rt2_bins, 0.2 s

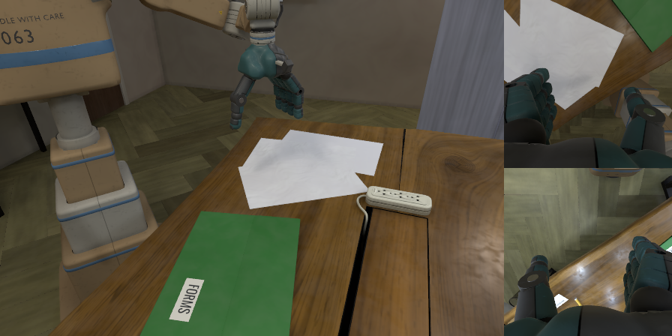R 661 -241 216, 0 0 -100, 0 100 0, 156, tips 0 -96 181, 43 93 184, 14 93 184, -14 93 184, -43 93 184. L 410 472 197, -1 -1 -100, 7 -100 1, 144, tips 0 87 181, 43 -83 184, 14 -83 184, -14 -83 184, -43 -83 184. Camera 1157 67 543, -77 37 -52, 46 89 -5

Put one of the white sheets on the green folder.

0 128 128 128 128 128 128 0 128 128 128 128 128 128 128 128 128 128 128 128 128 128 128 135 133 116 129 127 152 30 128 130 128 128 126 128 128 126 128 128 126 128 128 126 128
